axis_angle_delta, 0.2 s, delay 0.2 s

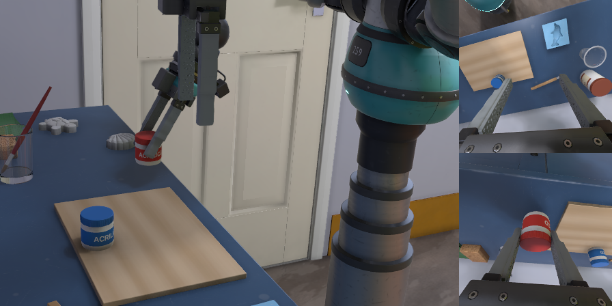R 442 -64 69, 50 10 -86, -17 98 1, 45. L 455 332 272, 0 0 -100, 0 100 0, 80. Camera 630 1024 491, -28 -89 -36, -96 28 5

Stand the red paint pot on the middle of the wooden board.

right position: 0.7 3.8 0.1; rotation: 0.00 0.00 1.00 3.1; gripper: 3.6
left position: 0.0 0.0 0.0
